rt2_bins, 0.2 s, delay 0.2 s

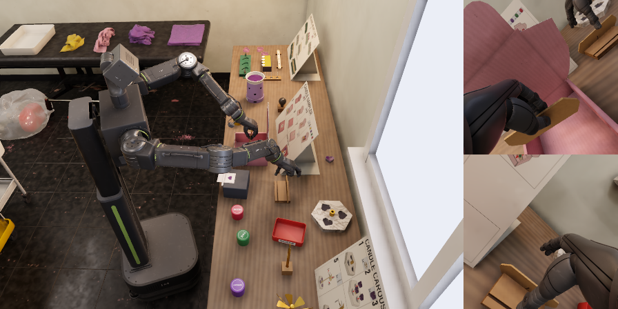R 683 -240 100, 0 0 -100, 94 -35 0, 81, tips 13 -11 103, 20 89 104, 5 90 105, -9 33 55, -18 33 50. L 598 23 131, 0 0 -100, -94 34 0, 0, tips 13 -33 104, 20 -43 105, 5 -45 105, -8 -36 47, -18 -35 43. Base. Camera 174 -1224 1316, 18 69 -70, 96 -29 -4

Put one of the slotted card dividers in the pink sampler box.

0 128 128 128 128 128 128 0 128 128 128 128 128 128 128 128 128 128 128 128 128 128 128 128 128 109 128 123 138 255 128 128 128 128 128 128 128 128 128 128 128 128 128 128 128 128 128 128
